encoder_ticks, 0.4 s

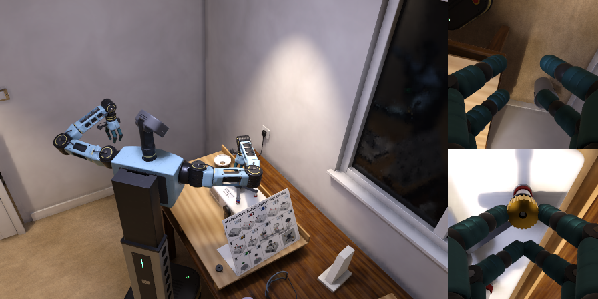R joints 70 72 -72 100 84 -90 50, 463 -373 232, 1 0 -100, 92 -39 0, 21, tips 18 -19 131, 19 18 132, -19 5 127, -19 -5 127. L joints 116 92 -88 124 -74 113 96, 330 371 400, 0 0 -100, 49 87 0, 28, tips 19 22 131, 19 -22 131, -19 -21 131, -19 21 131. Torso joints 757. Base. Camera -1129 -682 1607, 77 20 -60, 27 -96 3
2849,2866,1224,3188,3001,1029,2619,21,18,-19,131,19,18,132,-19,5,127,-19,-5,127,3365,3093,1045,3464,1201,3332,3141,28,19,22,131,19,-22,131,-19,-21,131,-19,21,131,757,0,0,2048

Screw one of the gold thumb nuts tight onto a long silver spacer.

2858,2872,1210,3229,3008,1026,3338,6,18,0,124,19,-12,117,-19,-10,119,-19,10,119,3365,3092,1045,3462,1201,3333,3141,28,19,22,131,19,-22,131,-19,-22,131,-19,21,130,757,0,0,2048
